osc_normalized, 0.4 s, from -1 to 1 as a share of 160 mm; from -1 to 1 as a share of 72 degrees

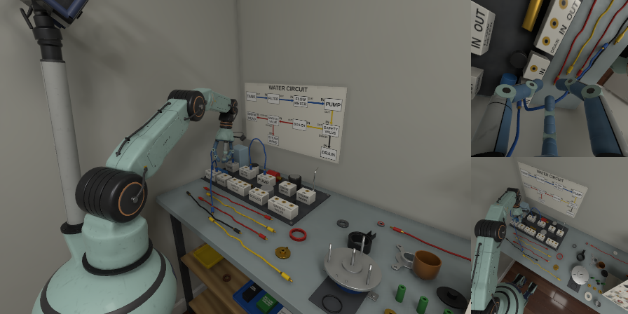R 529 261 139, -28 -8 -96, -96 6 28, 24, tips 0 -20 147, 17 10 146, -18 10 146. Base. Camera -154 -593 590, 62 69 -38, 73 -68 -5

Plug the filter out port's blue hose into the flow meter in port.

[-0.264, -0.426, -0.011, -0.137, 0.003, -0.052, 0.66, 0.000, 0.000, 0.000, 0.000, 0.000, 0.000, 0.000, 0.000, 0.000, 0.000, 0.000, 0.000]
